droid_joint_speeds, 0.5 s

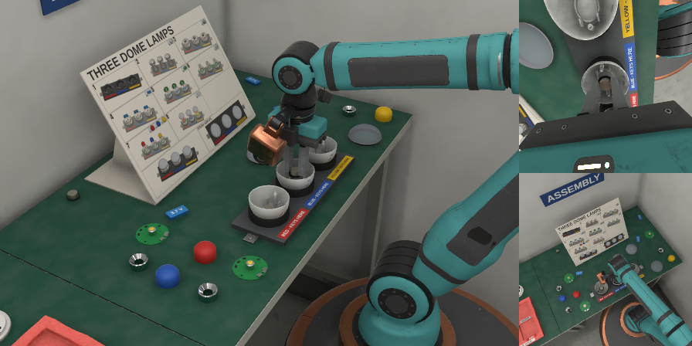R joints -25 -33 136 0 77 -85, 295 108 861, 0 0 -100, -94 -33 0, 20. Camera -503 890 1612, 63 -54 -57, -65 -76 0

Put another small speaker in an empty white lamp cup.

[0.00, 0.02, 0.06, 0.00, -0.07, 0.00, 0.87]
